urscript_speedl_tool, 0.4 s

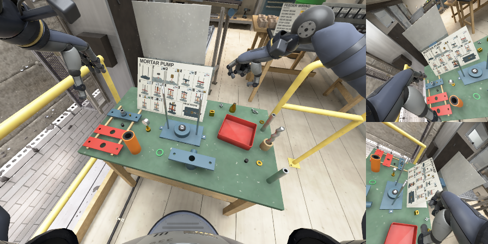R 210 297 434, 0 100 -1, -69 0 72, 32, tips 16 15 108, 16 79 108, 6 43 74, -10 41 65, -21 39 60. L -243 213 319, 0 100 0, 0 0 -100, 96, tips 15 12 123, 21 -106 124, 4 -106 125, -13 -107 122, -28 -104 102. Base. Camera 1387, 0 77 64, 100 0 0

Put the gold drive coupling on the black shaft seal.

speedl(in_tool([0.000, 0.000, 0.000, 0.00, 0.00, 0.00]), a=5) # right
rq_move(170) # right
set_thumb([0.000, 0.000, 0.000]) # right
set_index([0.000, 0.000, 0.000]) # right
set_middle([0.000, 0.000, 0.000]) # right
set_ring([0.000, 0.000, 0.000]) # right
set_little([0.000, 0.000, 0.000]) # right
speedl(in_tool([0.000, -0.001, 0.000, 0.00, 0.00, 0.00]), a=5) # left
rq_move(0) # left
set_thumb([0.000, 0.000, 0.000]) # left
set_index([0.000, 0.000, 0.000]) # left
set_middle([0.000, 0.000, 0.000]) # left
set_ring([0.000, 0.000, 0.000]) # left
set_little([0.000, 0.000, 0.000]) # left
set_base([0.113, 0.003, 0.140])
